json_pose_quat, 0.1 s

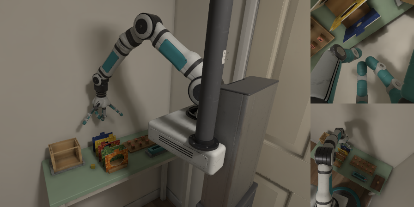R 663 149 233, 15 -2 -99, 98 -15 15, 12, tips 0 -14 147, 113 -37 129, 8 11 147, -8 11 147, -113 -37 129. Camera -306 628 711, 68 -65 -34, -68 -73 2
{"arm": {"position": [0.663, 0.149, 0.233], "rotation": [0.057, 0.757, 0.649, 0.048], "gripper": 0.012, "thumb": [0.000, -0.014, 0.147], "index": [0.113, -0.037, 0.129], "middle": [0.008, 0.011, 0.147], "ring": [-0.008, 0.011, 0.147], "little": [-0.113, -0.037, 0.129]}}

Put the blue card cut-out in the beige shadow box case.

{"arm": {"position": [0.663, 0.150, 0.229], "middle": [0.008, 0.012, 0.147], "ring": [-0.009, 0.011, 0.147]}}
